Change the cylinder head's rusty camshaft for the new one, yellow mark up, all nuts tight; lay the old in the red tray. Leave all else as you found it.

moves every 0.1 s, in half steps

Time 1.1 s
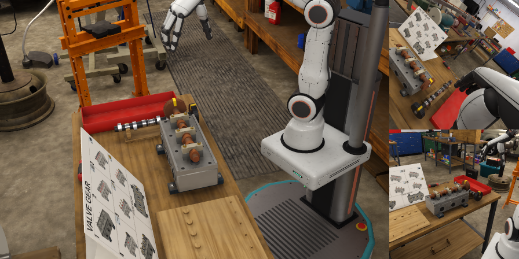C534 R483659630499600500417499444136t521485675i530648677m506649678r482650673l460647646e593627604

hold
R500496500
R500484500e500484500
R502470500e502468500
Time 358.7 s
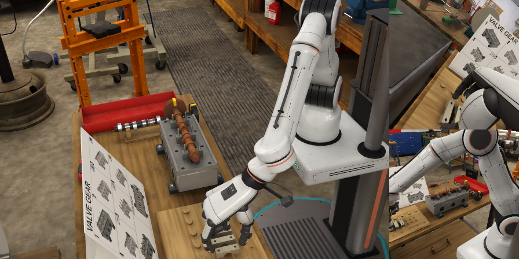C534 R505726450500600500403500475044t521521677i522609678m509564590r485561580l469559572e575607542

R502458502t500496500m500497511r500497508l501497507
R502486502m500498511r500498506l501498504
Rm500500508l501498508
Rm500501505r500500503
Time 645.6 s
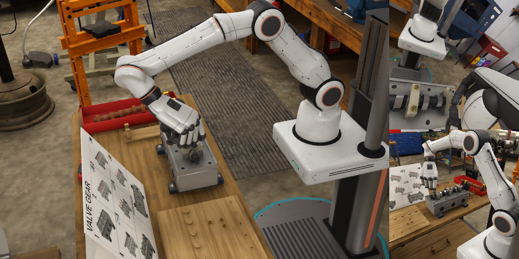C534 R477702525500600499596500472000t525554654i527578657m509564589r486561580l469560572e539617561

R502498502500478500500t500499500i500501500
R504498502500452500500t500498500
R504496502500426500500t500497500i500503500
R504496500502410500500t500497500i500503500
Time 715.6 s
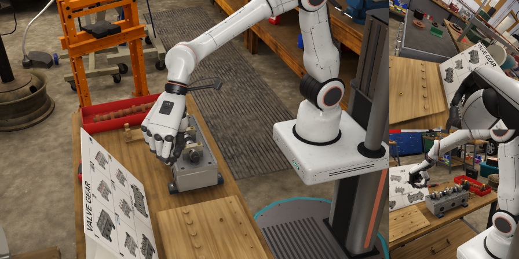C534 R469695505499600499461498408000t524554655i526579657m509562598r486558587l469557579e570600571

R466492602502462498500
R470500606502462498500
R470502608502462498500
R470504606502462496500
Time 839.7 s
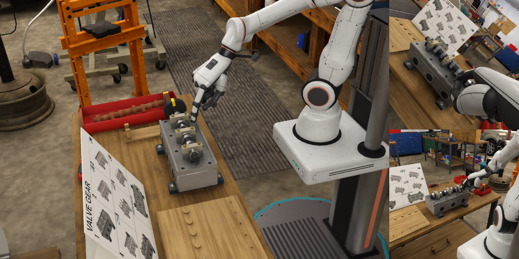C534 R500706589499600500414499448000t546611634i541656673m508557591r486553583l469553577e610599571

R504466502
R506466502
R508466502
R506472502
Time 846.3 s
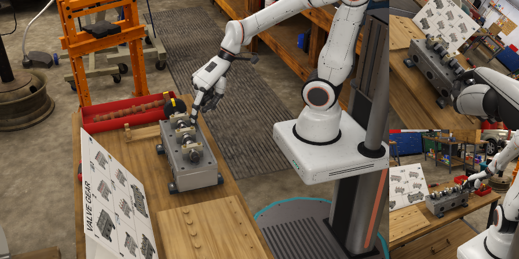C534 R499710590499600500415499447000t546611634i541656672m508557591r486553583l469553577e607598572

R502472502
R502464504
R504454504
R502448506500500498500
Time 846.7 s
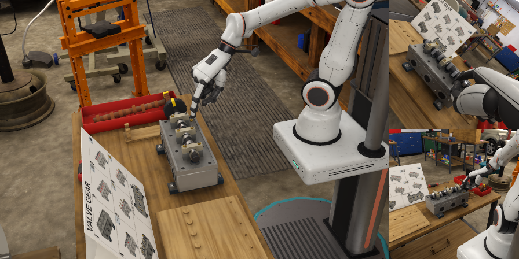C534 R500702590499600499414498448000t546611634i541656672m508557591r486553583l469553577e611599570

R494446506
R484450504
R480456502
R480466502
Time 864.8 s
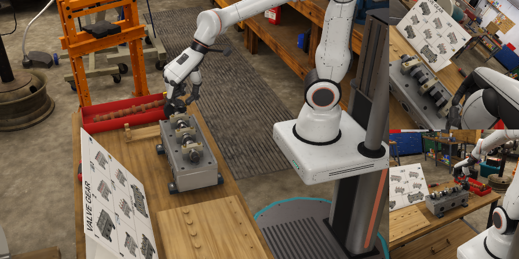C534 R476694574500600501416500446000t524554655i526578657m509562598r486558587l470556579e599597578

R498502498496438500500
R500502498496430498500
R500504500498420498500
R498504498498412496500
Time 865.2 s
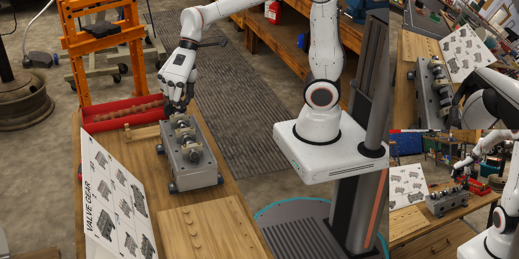C534 R476694574498600501459500409000t524554655i526578657m509562598r486558587l470556579e584597581

R498504498498408496500
R500504496500404496500
R502508496500402494500
R502512496500418494500
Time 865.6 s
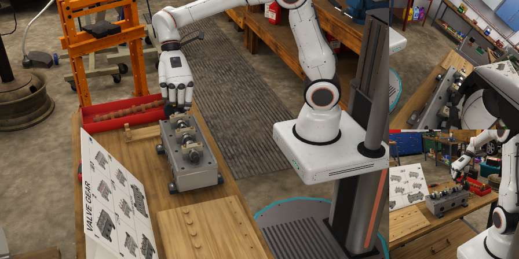C534 R476695573497600500529501404000t524554655i526578657m509562598r486558587l470556579e563602585

R500520498500452494500
R502520500500482494500
R504514500
hold
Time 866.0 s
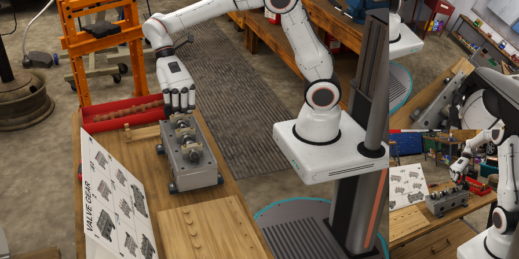C534 R476699573499600499543500410000t524554655i526578657m509562598r486558587l470556579e555606585

hold
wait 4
R502496502
hold
R502498500
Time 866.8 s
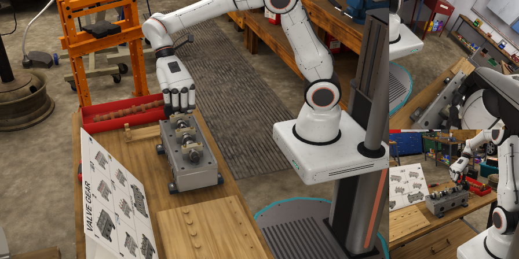C534 R476698573500600500542500409000t524554655i526578657m509562598r486558587l470556579e555606585

hold
Rt502503499m500501499r499501499l500501499
R504500500
R504502500
R504504500
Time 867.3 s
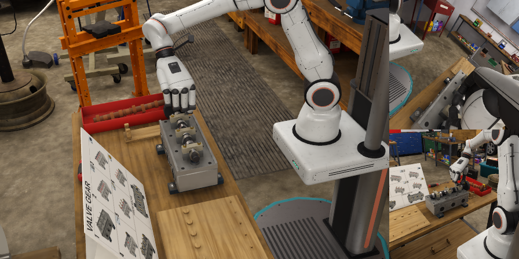C534 R476699573500600500542500409000t525554655i526578657m509563597r486559586l469557578e555606585

R502506500
R502506500
R502504500
R502504500
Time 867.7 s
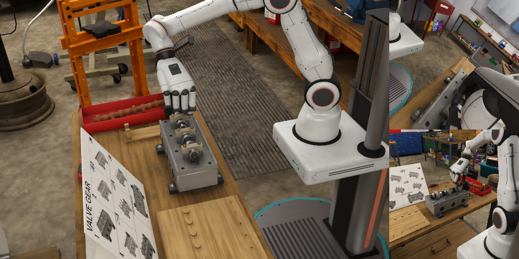C534 R476700573500600500542500409000t525554655i526578657m509563597r486559586l469557578e555606585

R502506500
hold
hold
hold
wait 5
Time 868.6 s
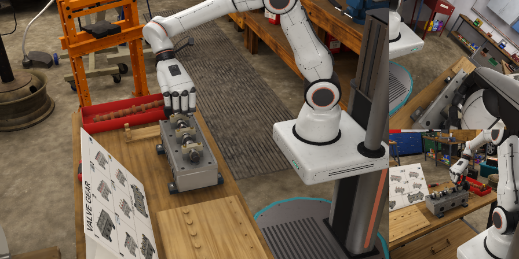C534 R476701573500600500542500409000t525553655i526578657m509563597r486559586l469557578e554606585

R504498502500516500500t500504498
R502498502500538500500t500506497i501495497m500500498r500501498l501500498
R502498502500566502500t500508496i501493496m500500496r500501496l501501497
R502498504500592502500t501509496m500500496
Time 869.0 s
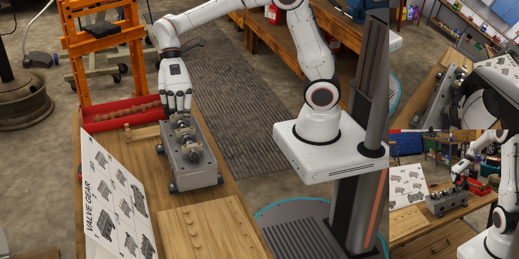C534 R476701573500600500506500400000t525553655i526578657m509563594r486559584l469558576e561603586

R504498504500600502500i502492496m500500496r500501496l500501497
R504498504500600504500m500501497r500501497l500501497
R504498504500594504500m500501497r500501497
R506498504502586504500
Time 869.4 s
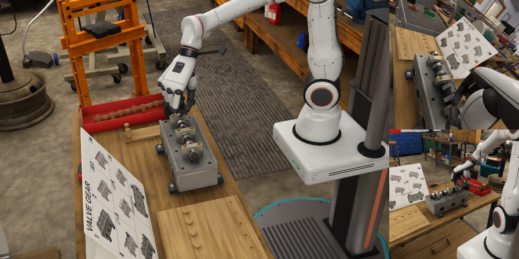C534 R476701574502600499438501421000t525554655i527579657m509564590r486560580l469559572e581598582

R504498502502574504500
R504498500502564504500
R504498500502558504500
R504498500502550504500
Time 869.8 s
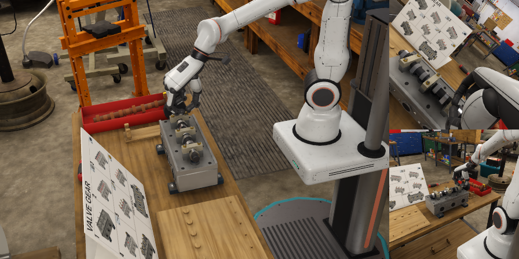C534 R476701574501600500409501459000t525554655i527579657m509564589r486560580l469559572e596597578

R504498500502544502500
R504498500502542502500
R504498500502538502500
R504500500502536502500
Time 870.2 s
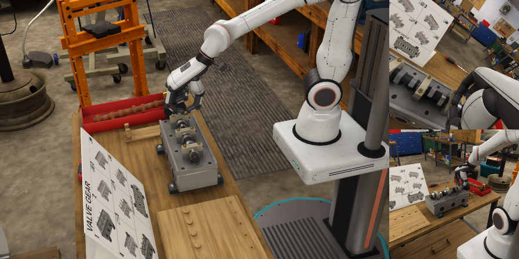C534 R477701574500600500401500488000t525554655i527579657m509564589r486560580l469559572e603597578

R504500500502534500500
R504500500500534500500
R502498500500534500500
R502498500502536500500
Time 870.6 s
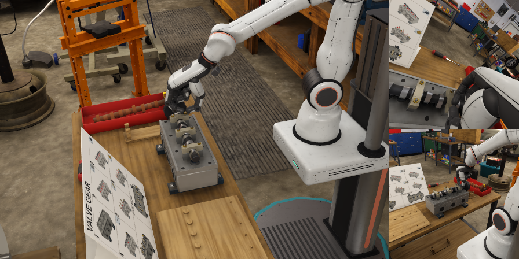C534 R477701574501600499401501515000t525555655i527579657m509564589r486560580l469559572e605598579

R502498500502538500500
R502498500502542500500
R504498500502550500500
R504498500502558500500
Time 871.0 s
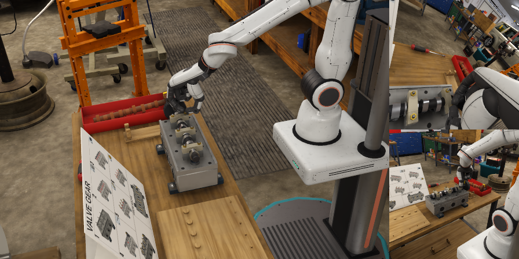C534 R477701574500600499412501548000t525555655i527579658m509564589r486560580l469559572e603597580

R504500498502566500500
R504500498502578500500
R504500496502586498500
R504502496500590498500
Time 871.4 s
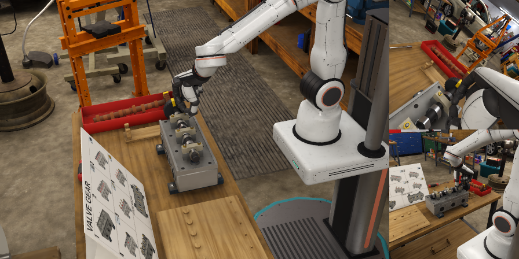C534 R478701574499600499455500589000t525555655i527579658m509564589r486560580l469559572e590597578

R502502496500594498500
R502502496500600496500
R502502496500604496500
R500502496500604498500
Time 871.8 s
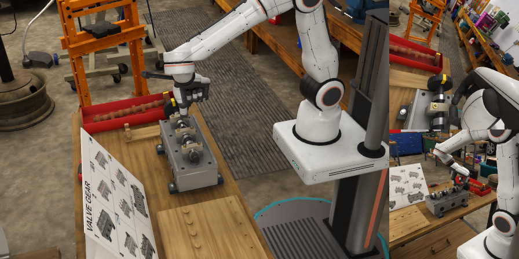C534 R478701573499600499530501595000t525555655i527579658m509564589r486560580l469559572e568601571

R500502496500606498500
R500502498498606498500
R498502498498606498500
R498502500498608498500
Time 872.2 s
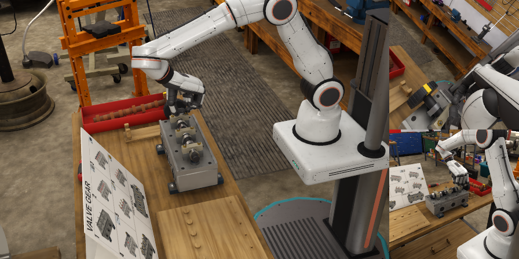C534 R477701572499600500590501544000t525555655i527579658m509564589r486560580l469559572e550609570

R498502500496606500500
R498500500496606500500
R500500502498604500500
R500502502498602500500
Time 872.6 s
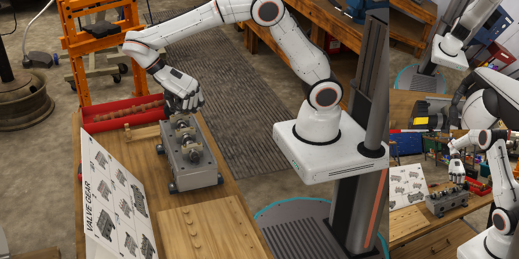C534 R476701572500600501594500466000t525554655i527578657m509564589r486560580l469559572e543612577

R500502502496588502500
R502500502496546502500
hold
hold
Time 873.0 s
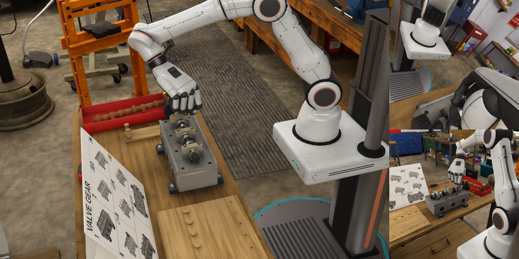C534 R476701572500600500580500439000t525554655i527578657m509564589r486560580l469559572e546610582

R504500500498490502500t501507496i501493496r499501499
R504500500500476502500t500503499i500497499r500501500
R504500500500446500500t500499500i500501500r500499500
R504500500500416500500t500499500r500499500
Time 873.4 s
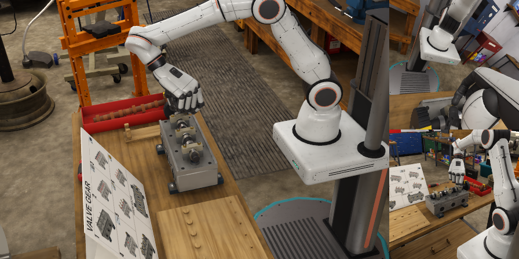C534 R477701572499600499594500465000t525553655i527578657m509564589r486560580l469559572e544611580

R504500500500402500500t500498500i500503500
R504500500502396500500t500497500i500503500
R504500500504396500500t500496500i500504500
R504498500504394498500t500498500i499503500m500498507r500499506l501498505
